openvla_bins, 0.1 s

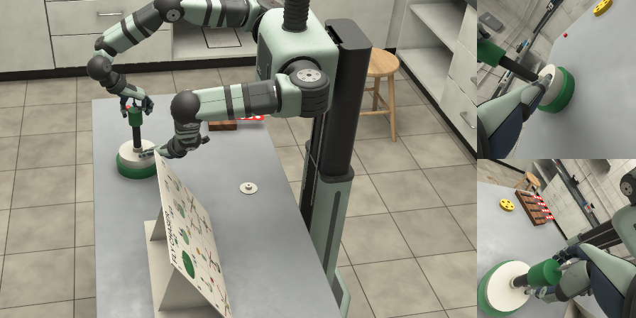R -316 -143 1926, -3 80 61, 94 -18 29, 55, tips 13 5 105, 20 73 105, 5 73 105, -8 33 55. L -231 27 1982, -10 76 64, 81 44 -40, 25, tips 47 -87 62, 23 -120 82, 4 -129 85, -15 -122 82. Base. Camera 1292, 4 -79 -61

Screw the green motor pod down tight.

128 128 128 128 127 128 174 128 128 128 128 128 128 128 128 128 128 128 128 128 128 128 128 128 128 32 128 128 128 128 128 128 128 127 128 128 128 128 128 128 128
